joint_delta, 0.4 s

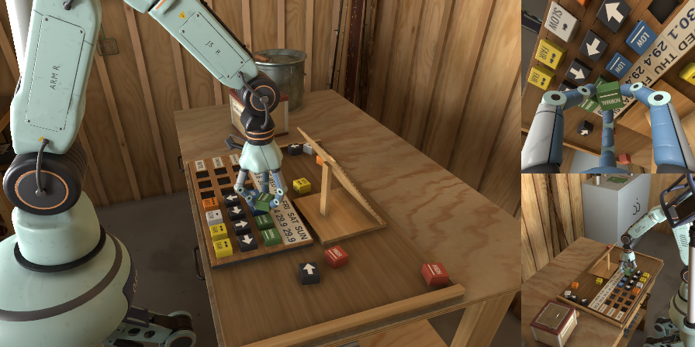R joints 0 8 122 0 39 -5, 368 1 102, 1 0 -100, 99 10 1, 39, tips 0 -28 147, 24 14 147, -24 14 147. Torso joints 211. Base. Camera 200 -645 586, 21 82 -53, 96 -27 -4

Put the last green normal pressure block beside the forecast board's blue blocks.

R361514483471512345485t500504499i495497498m506497498 B500500500
